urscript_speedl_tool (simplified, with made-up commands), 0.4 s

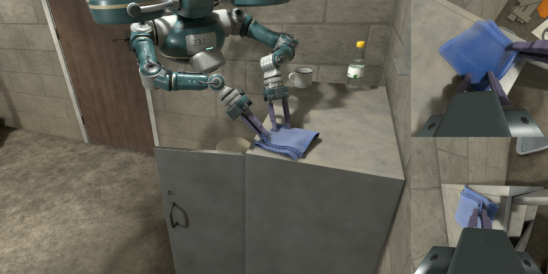R 159 491 873, 63 69 -34, -61 72 34, 8. L 238 506 944, 12 87 -48, -97 0 -23, 40. Camera 1435, -3 49 87, 100 7 0

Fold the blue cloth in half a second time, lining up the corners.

right: speedl(in_tool([0.000, 0.005, -0.001, 0.00, 0.00, 0.00]), a=5)
right: rq_move(234)
left: speedl(in_tool([0.003, -0.002, -0.009, 0.00, 0.00, 0.00]), a=5)
left: rq_move(128)
